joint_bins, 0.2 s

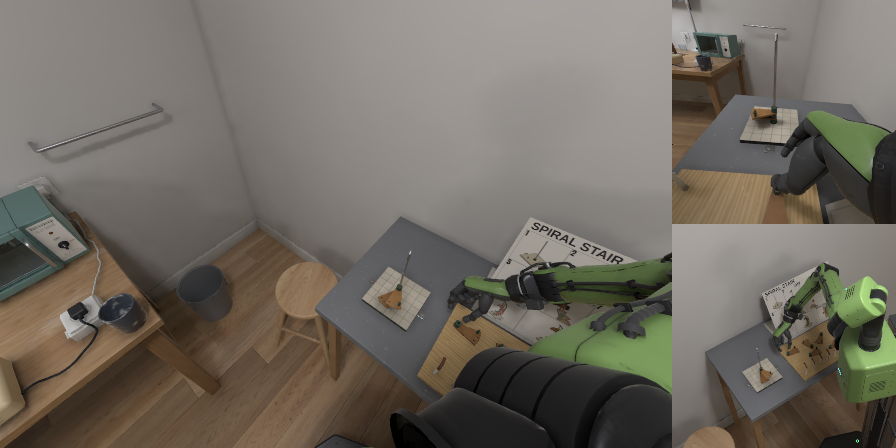R joints -58 81 76 40 90, 256 -483 72, -7 46 -89, 99 13 -1, 17, tips 15 24 125, 15 69 126, 7 43 74, -10 41 66. Torso joints 787. Base. Head -29 46. Camera 120 -39 743, 61 -33 -72, -48 -88 0

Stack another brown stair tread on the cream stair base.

125 125 127 126 124 46 128 128 128 128 128 128 128 128 128 128 128 128 128 128 128 128 128 128
